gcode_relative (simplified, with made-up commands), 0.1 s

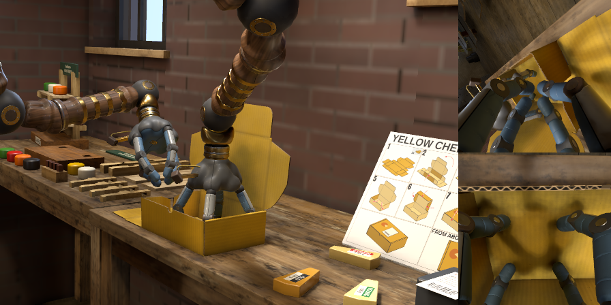R 621 -48 20, 0 1 -100, 71 70 1, 100, tips 0 -62 178, 58 0 178, 0 58 178, -60 -1 177. L 591 136 124, -22 -70 -68, -24 71 -66, 20, tips 0 19 179, 16 2 179, 0 -20 179, -20 0 179. Base. Camera -274 -1224 452, 61 77 -16, 79 -62 4

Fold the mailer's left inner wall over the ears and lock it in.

T1 G91 G1 X0.0 Y0.0 Z0.0 A0.0 B0.0 C0.0 S101.9
T2 G91 G1 X1.6 Y14.9 Z1.5 A-0.6 B-2.6 C-0.1 S19.8
